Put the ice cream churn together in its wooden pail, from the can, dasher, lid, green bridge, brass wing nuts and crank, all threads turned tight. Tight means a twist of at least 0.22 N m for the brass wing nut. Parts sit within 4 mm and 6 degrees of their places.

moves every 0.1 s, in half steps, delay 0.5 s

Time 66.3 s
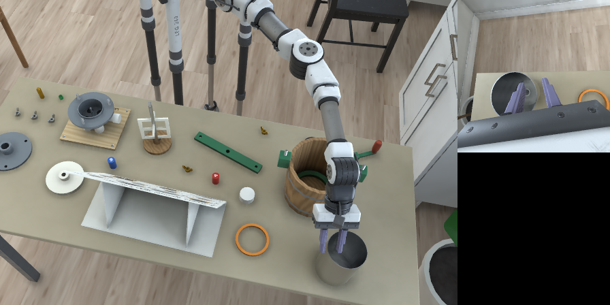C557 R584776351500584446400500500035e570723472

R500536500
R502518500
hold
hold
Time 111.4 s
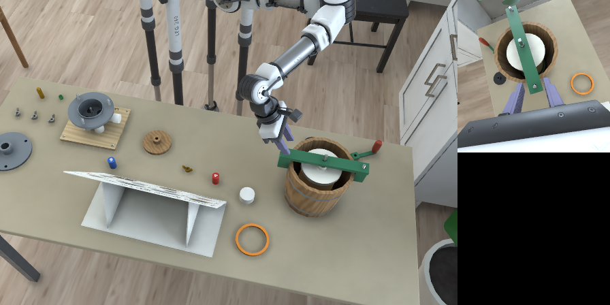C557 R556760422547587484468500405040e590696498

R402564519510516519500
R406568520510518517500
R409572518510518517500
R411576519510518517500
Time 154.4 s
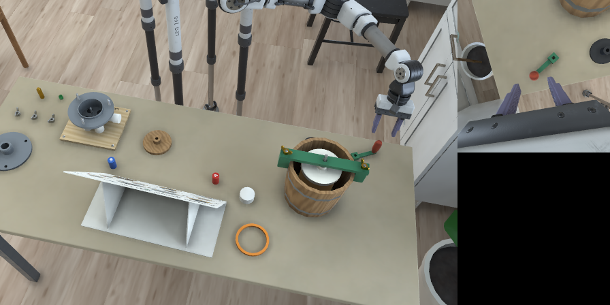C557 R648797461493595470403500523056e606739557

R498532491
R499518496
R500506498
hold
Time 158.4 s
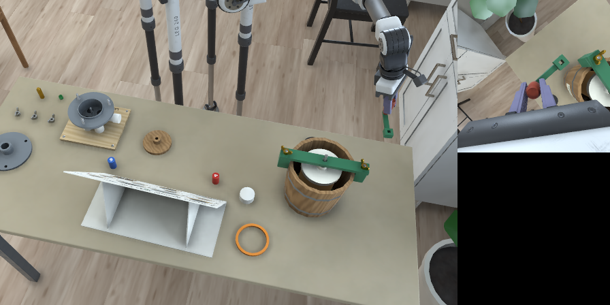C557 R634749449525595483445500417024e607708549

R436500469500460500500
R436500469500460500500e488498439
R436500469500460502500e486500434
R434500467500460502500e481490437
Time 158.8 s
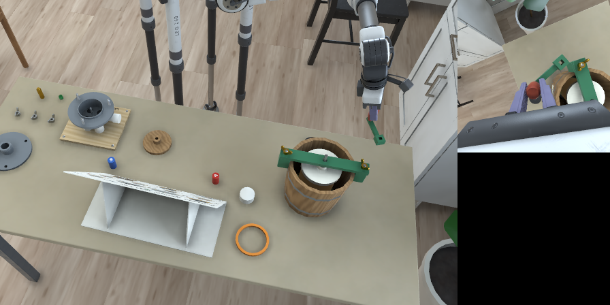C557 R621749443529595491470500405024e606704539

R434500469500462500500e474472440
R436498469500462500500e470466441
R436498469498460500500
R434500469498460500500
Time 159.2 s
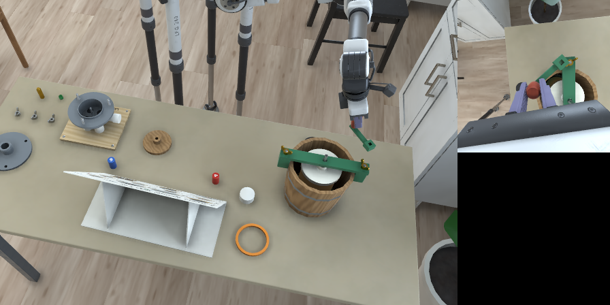C557 R607749436531595500499500400024e604702527

R434502469500460500500
R434500469500460500500
R434500469500460500500e460484445
R434500469500462500500e457478448
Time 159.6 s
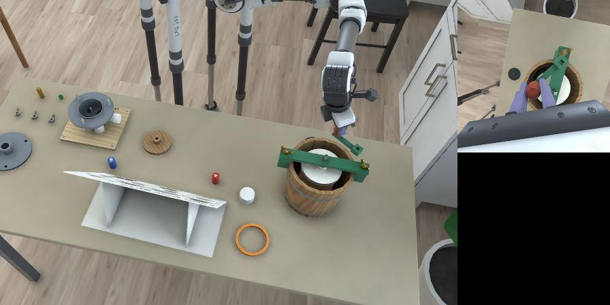C557 R593749430529595509527501404024e599697514

R437498470500464500500
R443502473500468500500
R459512482500478500500
R476520490500488500500
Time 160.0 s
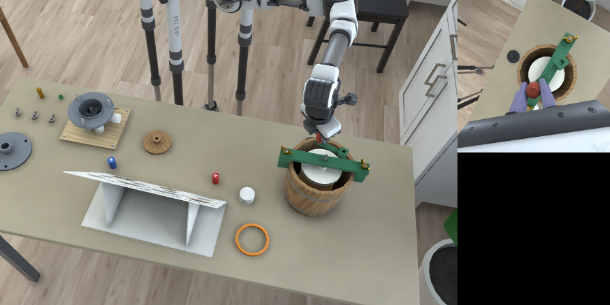C557 R579749423526595517554500416024e593696501

R491516496
hold
hold
hold
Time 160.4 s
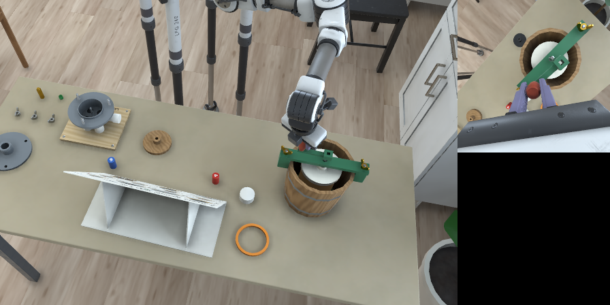C557 R567749417521595523573500432024e584694491

R506500508
R515504516
R519504523
R519506523
R515508516
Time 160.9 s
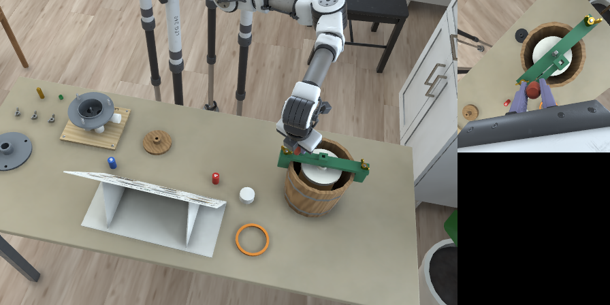C557 R565752417520595524575500434024e583696488

R506512508
R501512502
R500510500
hold
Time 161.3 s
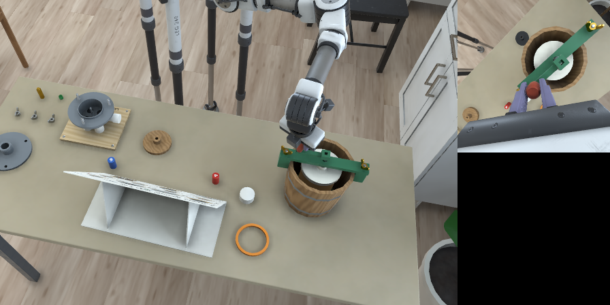C557 R568753420520595523575500434024e585696491

hold
R500500500
hold
hold
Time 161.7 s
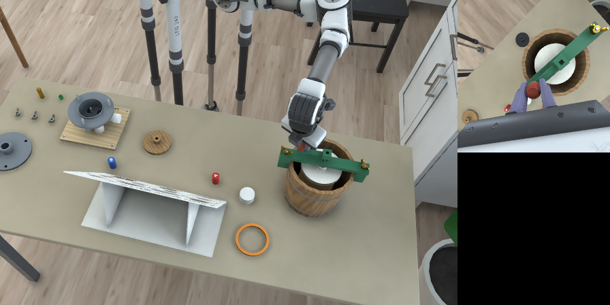C557 R569755422520595524575500434024e587696493

R502506500
R502512500500502500500
R502516500
R501516502500502500526
R501512502
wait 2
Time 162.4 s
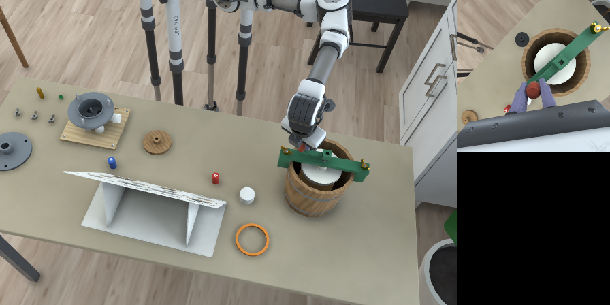C557 R569756422520595524575500434024e587697493

hold
hold
hold
hold
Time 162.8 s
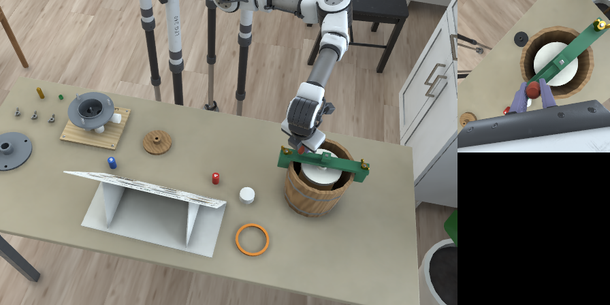C557 R570759422521595523574500433024e588698493

hold
hold
R497486497
R493468494
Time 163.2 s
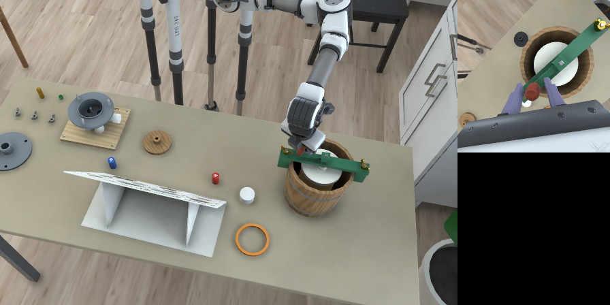C557 R570759422521595523574500433050e588698493

R490444489
R489426487
R487412484
R485406486
R487406486
R489414487
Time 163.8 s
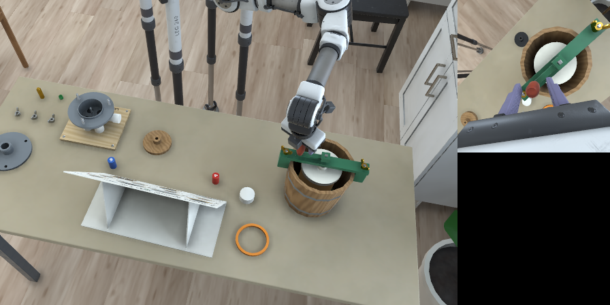C557 R569756421521595523574500433050e587697493

R492434490
R493456494
R497478497
hold
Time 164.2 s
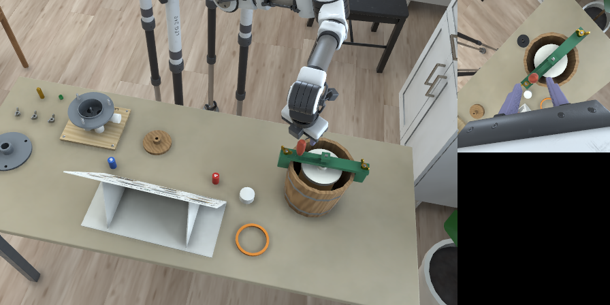C557 R567739418521595523574500433050e582689491

hold
hold
hold
hold
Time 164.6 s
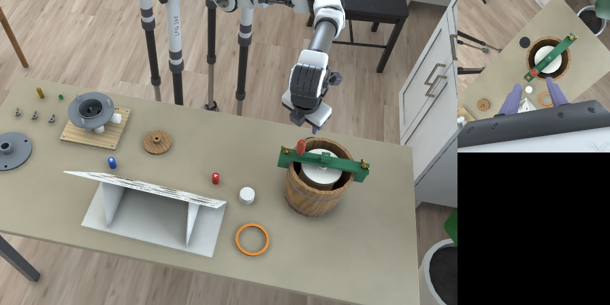C557 R565725416521595523574500433050e577683489

hold
hold
hold
hold
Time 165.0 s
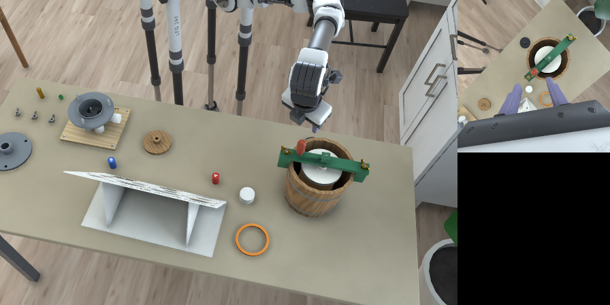C557 R564724416521595523574500433050e576683489

hold
hold
hold
hold
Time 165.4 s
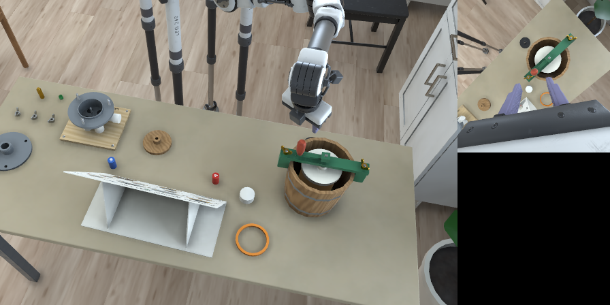C557 R564724416521595523574500433050e576683489

done
